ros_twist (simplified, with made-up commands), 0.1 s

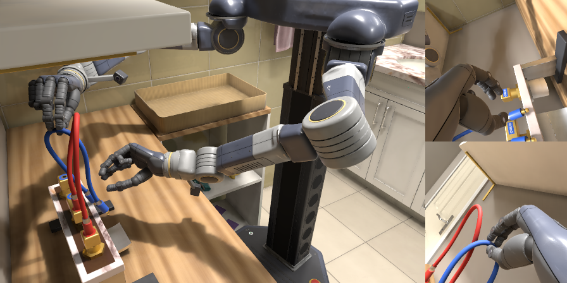R 677 -13 1152, 48 66 -57, 34 46 82, 4, tips 17 39 123, 24 59 126, 7 56 124, -10 43 56, -22 42 51. L 594 -39 973, 95 -17 -25, 12 97 -22, 29, tips 15 -25 124, 24 -69 125, 7 -69 125, -10 -40 66, -21 -39 59. Base. Camera 804 583 1432, -55 -66 -50, -77 64 0

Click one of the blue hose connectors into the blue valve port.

right_twist: {linear: {x: 0.000, y: 0.000, z: 0.000}, angular: {x: 0.00, y: 0.00, z: 0.00}}
right_gripper: {position: 0.000}
right_thumb: {thumb_x: 0.000, thumb_y: 0.000, thumb_z: 0.000}
right_index: {index_x: 0.000, index_y: 0.000, index_z: 0.000}
right_middle: {middle_x: 0.000, middle_y: 0.000, middle_z: 0.000}
right_ring: {ring_x: 0.000, ring_y: 0.000, ring_z: 0.000}
right_little: {little_x: 0.000, little_y: 0.000, little_z: 0.000}
left_twist: {linear: {x: 0.075, y: 0.029, z: -0.012}, angular: {x: 0.11, y: 0.13, z: 0.00}}
left_gripper: {position: 0.029}
left_thumb: {thumb_x: 0.000, thumb_y: 0.000, thumb_z: 0.000}
left_index: {index_x: 0.000, index_y: 0.000, index_z: 0.000}
left_middle: {middle_x: 0.000, middle_y: 0.000, middle_z: 0.000}
left_ring: {ring_x: 0.000, ring_y: 0.000, ring_z: 0.000}
left_little: {little_x: 0.000, little_y: 0.000, little_z: 0.000}
cmd_vel: {linear: {x: 0.000, y: 0.000}, angular: {z: 0.00}}
